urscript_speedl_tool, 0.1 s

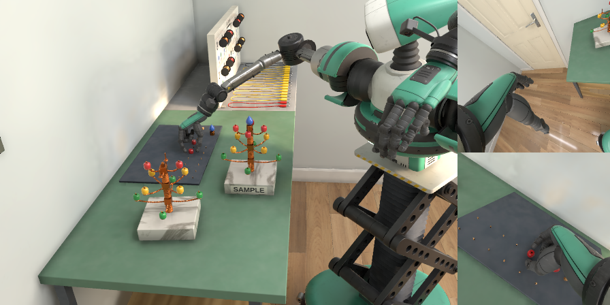R -176 692 1334, 0 97 -26, -100 0 -2, 16, tips 15 25 124, 15 69 126, 6 43 74, -10 40 66, -22 40 59. L 292 350 673, 0 100 0, 86 0 51, 96, tips 15 12 123, 21 -106 124, 4 -106 125, -13 -107 122, -28 -104 102. Base. Camera 1537, -3 47 88, 100 6 0

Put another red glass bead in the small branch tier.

speedl(in_tool([0.000, 0.000, 0.000, 0.00, 0.00, 0.00]), a=5) # right
rq_move(229) # right
set_thumb([0.000, 0.020, 0.000]) # right
set_index([0.000, -0.020, 0.000]) # right
set_middle([0.000, 0.000, 0.000]) # right
set_ring([0.000, 0.000, 0.000]) # right
set_little([0.000, 0.000, 0.000]) # right
speedl(in_tool([0.000, 0.000, 0.000, 0.00, 0.00, 0.00]), a=5) # left
rq_move(0) # left
set_thumb([0.000, 0.000, 0.000]) # left
set_index([0.000, 0.000, 0.000]) # left
set_middle([0.000, 0.000, 0.000]) # left
set_ring([0.000, 0.000, 0.000]) # left
set_little([0.000, 0.000, 0.000]) # left
set_base([0.000, 0.000, 0.00])
